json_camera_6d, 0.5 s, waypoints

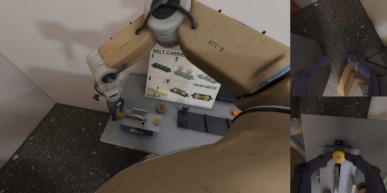R -129 88 562, -1 60 80, 18 -78 60, 22, tips 0 -20 146, 0 19 146. L -537 241 339, -28 40 87, 60 -64 48, 36, tips 0 27 146, 0 -26 146. Base. Head -29 53. Camera 1439, 0 -60 -80
{"right": {"position": [-0.129, 0.088, 0.562], "rotation": [-0.984, -0.146, 0.104, 0.179, -0.783, 0.596], "gripper": 0.022, "thumb": [0.000, -0.020, 0.146], "index": [0.000, 0.019, 0.146]}, "left": {"position": [-0.537, 0.241, 0.339], "rotation": [-0.749, -0.660, 0.063, 0.602, -0.637, 0.482], "gripper": 0.036, "thumb": [0.000, 0.027, 0.146], "index": [0.000, -0.026, 0.146]}, "base": [0.000, 0.000, 0.000], "head": [-0.499, 0.920]}

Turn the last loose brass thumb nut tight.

{"right": {"position": [-0.128, 0.087, 0.562], "rotation": [-0.191, -0.782, 0.593, 0.982, -0.149, 0.119], "gripper": 0.006, "thumb": [0.000, -0.007, 0.141], "index": [0.000, 0.001, 0.139]}, "left": {"position": [-0.538, 0.242, 0.339], "rotation": [-0.749, -0.660, 0.064, 0.602, -0.637, 0.482], "gripper": 0.037, "thumb": [0.000, 0.027, 0.146], "index": [0.000, -0.026, 0.146]}, "base": [0.000, 0.000, 0.000], "head": [-0.499, 0.920]}
